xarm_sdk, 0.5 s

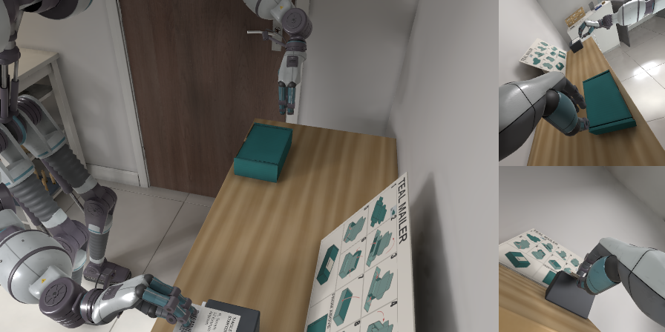R 709 -510 876, 93 0 -38, 38 0 93, 0, tips 22 52 152, 30 70 154, 6 71 154. L 765 231 958, 0 0 -100, -17 98 0, 23, tips 21 -36 153, 30 -80 154, 6 -80 154. Base. Camera 938 -922 1593, -19 77 -60, 97 25 2
right.set_servo_cartesian([708.6, -510.1, 876.4, 112.3, 0.1, 89.8])
right.set_gripper_position(0)
right.move_thumb(22.0, 52.3, 152.1)
right.move_index(30.4, 70.5, 154.2)
right.move_middle(5.7, 71.0, 154.1)
left.set_servo_cartesian([764.6, 230.6, 958.5, 179.9, 0.3, -170.0])
left.set_gripper_position(167)
left.move_thumb(21.4, -36.2, 153.2)
left.move_index(29.7, -79.7, 154.2)
left.move_middle(5.8, -80.3, 154.3)
base.move(0.0, 0.0, 0.0)

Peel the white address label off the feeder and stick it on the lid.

right.set_servo_cartesian([650.6, -511.8, 904.4, 112.3, 0.1, 89.8])
right.move_thumb(22.8, 54.9, 150.8)
right.move_index(29.3, 65.0, 152.8)
right.move_middle(5.9, 67.7, 152.9)
left.set_servo_cartesian([763.4, 230.3, 959.5, 179.9, 0.3, -170.0])
left.move_thumb(21.4, -36.4, 152.9)
left.move_index(29.6, -80.0, 154.3)
left.move_middle(5.9, -80.6, 154.5)
base.move(-0.2, 0.0, 0.0)
